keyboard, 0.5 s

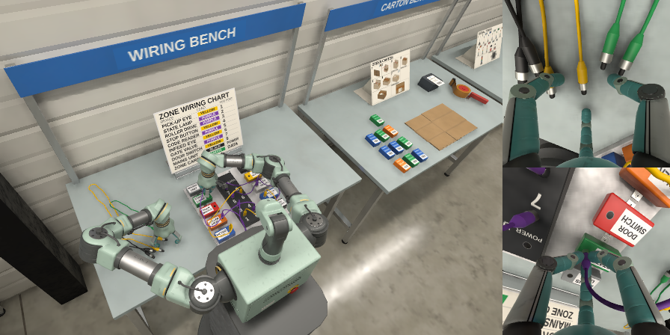R -98 1259 865, -4 100 2, -85 -2 -53, 8, tips 0 -12 146, 10 6 146, -11 6 146. L -259 1315 643, 0 100 0, -27 0 96, 74, tips 0 44 147, 39 -22 146, -39 -22 147. Base. Camera 1332, 7 77 63, 100 -9 0

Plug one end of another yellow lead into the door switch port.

R> a1 f1 x8 L> a4 s1
